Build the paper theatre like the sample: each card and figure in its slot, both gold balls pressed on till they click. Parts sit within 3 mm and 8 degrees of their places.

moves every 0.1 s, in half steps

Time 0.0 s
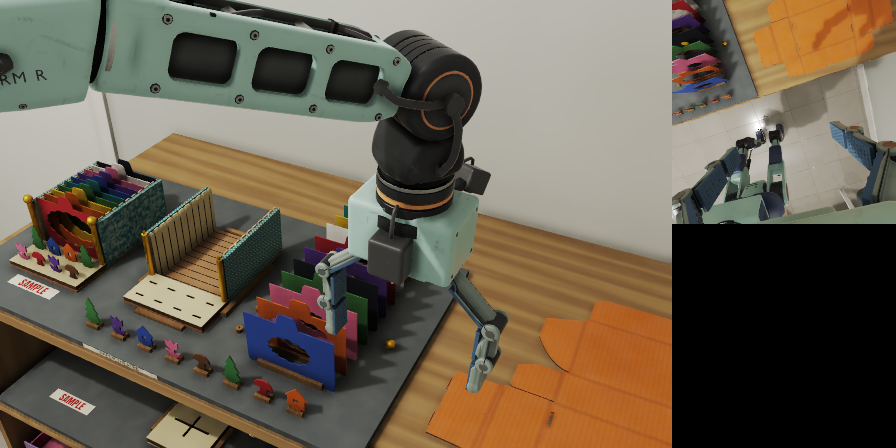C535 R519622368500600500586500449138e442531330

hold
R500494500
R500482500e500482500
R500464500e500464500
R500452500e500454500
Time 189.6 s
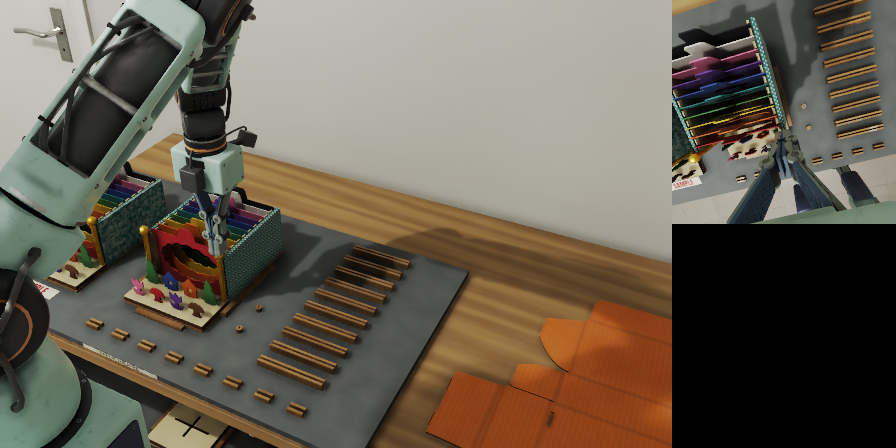C535 R453668479499600500589501454000e471543412

R497422497500500500540e490464467
R485414491500500500540e485460463
R472418491500500500540e476460467
R453426484498500501540
R439432477498500501540
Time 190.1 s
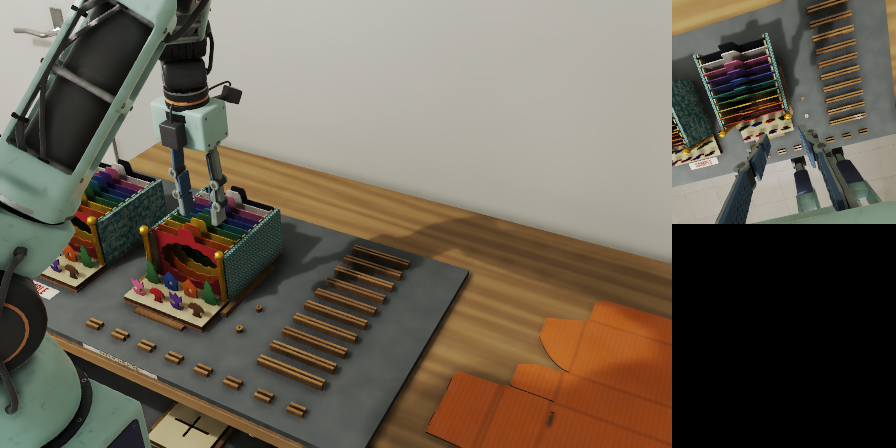C535 R447647476499600500589501454057e466533402

R428442476500500500540
R425450475500500500540
R435470477498500501540
R450488481498500501538
R469508490
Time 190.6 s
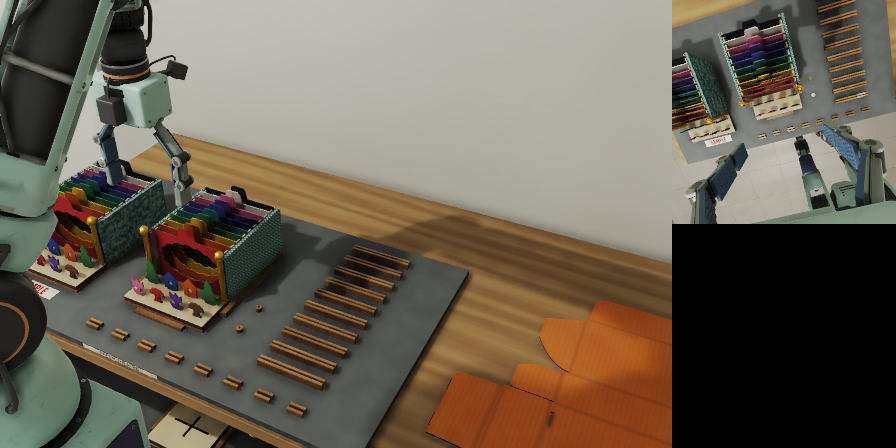C535 R431636471500600500589500454121e455524397

R485518496
R497516497
hold
hold
hold
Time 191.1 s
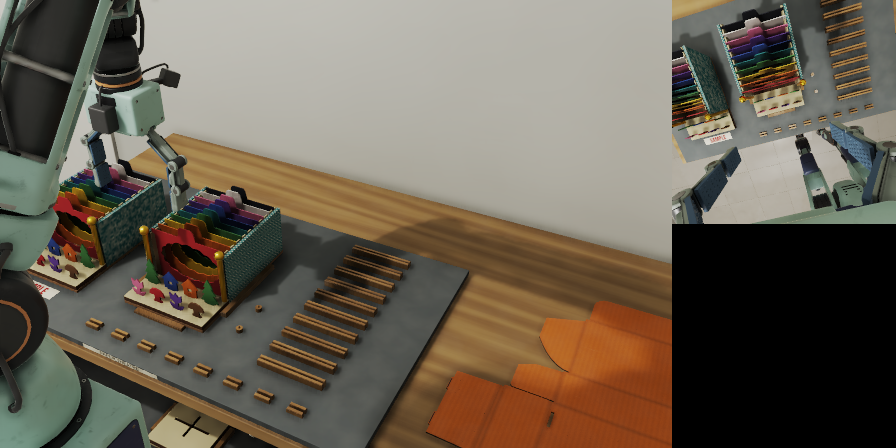C535 R428639469499600500589500454138e455525398

hold
hold
hold
hold
hold
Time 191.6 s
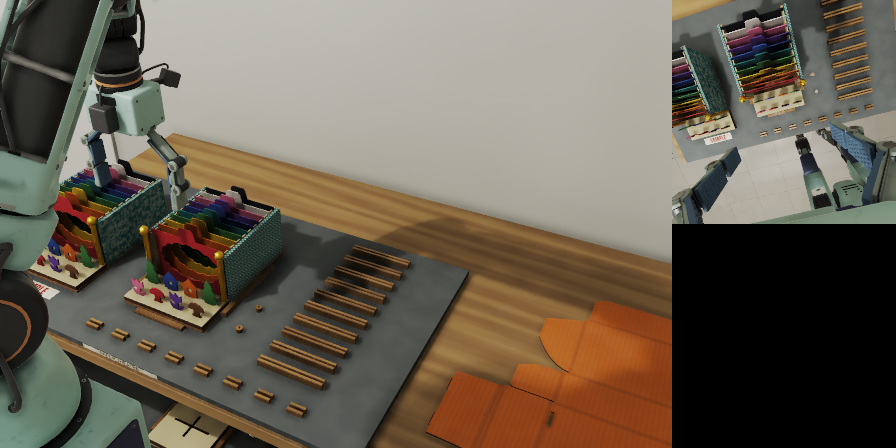C535 R428639469499600500589501454138e455525398

hold
hold
hold
hold
hold
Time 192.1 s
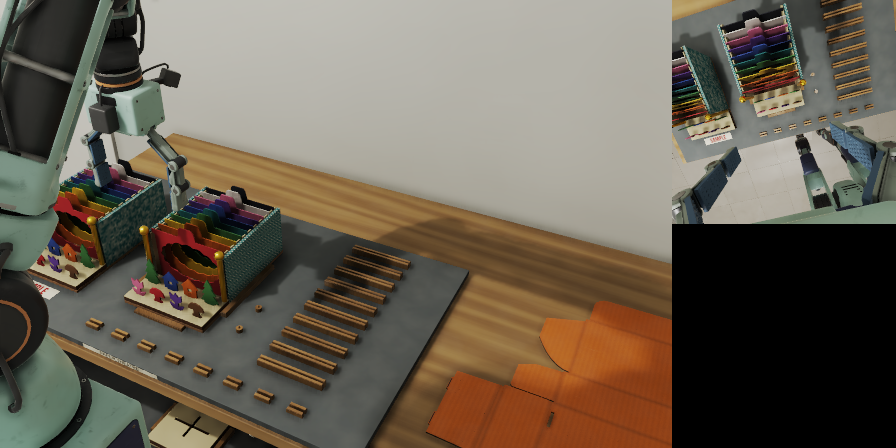C535 R428639469499600500589501454138e455525398

done
